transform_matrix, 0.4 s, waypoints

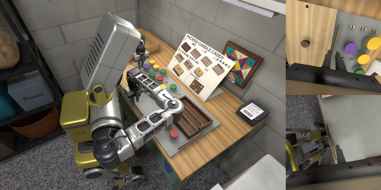R 213 155 71, 0 0 -100, 95 31 0, 18. L 317 460 86, 0 0 -100, 96 27 0, 14. Base. Camera 117 -467 818, 15 65 -74, 97 -23 -1
right matrix: -0.312 0.950 0.001 0.213 0.950 0.312 -0.001 0.155 -0.002 0.000 -1.000 0.071; gripper: 0.018
left matrix: -0.267 0.964 0.004 0.317 0.964 0.267 0.004 0.460 0.003 0.005 -1.000 0.086; gripper: 0.014
base: 0.000 0.000 0.000

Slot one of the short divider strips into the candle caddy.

right matrix: -0.312 0.950 0.001 0.213 0.950 0.312 0.000 0.156 0.000 0.001 -1.000 0.037
left matrix: -0.268 0.964 0.004 0.318 0.964 0.268 0.004 0.460 0.003 0.005 -1.000 0.086
